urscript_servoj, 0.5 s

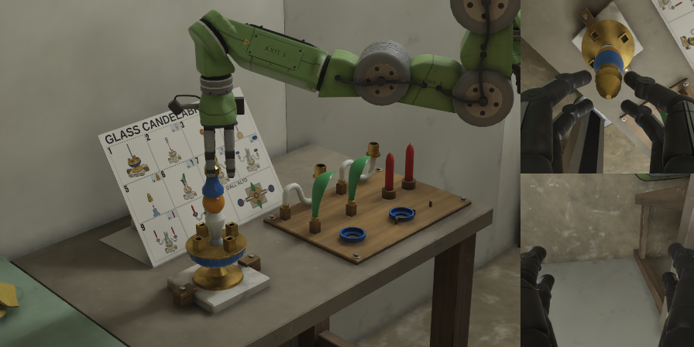R joints 36 -20 67 67 63 -152 -60, 389 -424 975, 0 0 -100, 6 100 0, 126, tips 18 -74 147, 18 74 147, -18 74 147, -18 -74 147. L joints 35 -3 90 20 52 -137 156, 462 463 1046, 0 0 -100, 76 -65 0, 34, tips 18 25 147, 18 -25 147, -18 -24 147, -18 25 147. Torso joints 795. Base. Camera -709 1431 1692, 68 -62 -40, -68 -73 -3
servoj([0.6363, -0.3522, 1.1720, 1.1710, 1.1069, -2.6487, -1.0453]) # right
rq_move(0) # right
set_thumb([0.018, -0.074, 0.147]) # right
set_index([0.018, 0.074, 0.147]) # right
set_middle([-0.018, 0.074, 0.147]) # right
set_ring([-0.018, -0.074, 0.147]) # right
servoj([0.6090, -0.0440, 1.5633, 0.3566, 0.9060, -2.3962, 2.7274]) # left
rq_move(186) # left
set_thumb([0.018, 0.025, 0.147]) # left
set_index([0.018, -0.025, 0.147]) # left
set_middle([-0.018, -0.024, 0.147]) # left
set_ring([-0.018, 0.025, 0.147]) # left
set_torso([0.795])
set_base([0.000, 0.000, 0.0000])

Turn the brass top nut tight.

servoj([0.6363, -0.3528, 1.1732, 1.1712, 1.1077, -2.6488, -1.0445]) # right
servoj([0.6084, -0.0426, 1.5655, 0.3535, 0.9061, -2.3965, 2.7321]) # left
rq_move(212) # left
set_thumb([0.019, 0.018, 0.147]) # left
set_index([0.018, -0.019, 0.147]) # left
set_middle([-0.018, -0.017, 0.147]) # left
set_ring([-0.018, 0.019, 0.147]) # left
set_base([0.000, 0.000, 0.0001])
